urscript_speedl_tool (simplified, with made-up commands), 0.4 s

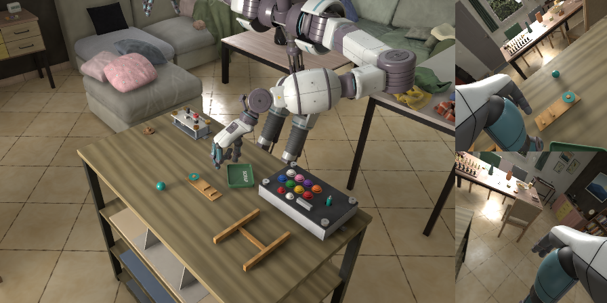R -309 550 1866, 1 100 0, -97 1 -25, 119, tips 21 -14 152, 30 130 154, 6 130 155. L -1 833 1062, -1 100 0, 84 1 55, 32, tips 21 -22 153, 22 -94 155, 9 -54 92. Base. Camera 1862, 0 60 80, 100 0 0

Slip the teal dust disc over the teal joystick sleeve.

right: speedl(in_tool([0.000, 0.000, 0.000, 0.00, 0.00, 0.00]), a=5)
right: rq_move(0)
right: set_thumb([0.000, 0.000, 0.000])
right: set_index([0.000, 0.000, 0.000])
right: set_middle([0.000, 0.000, 0.000])
left: speedl(in_tool([0.177, -0.125, 0.064, -0.01, 0.01, -0.19]), a=5)
left: rq_move(187)
left: set_thumb([0.000, 0.000, 0.000])
left: set_index([0.000, 0.000, 0.000])
left: set_middle([0.000, 0.000, 0.000])
set_base([0.000, 0.000, 0.000])
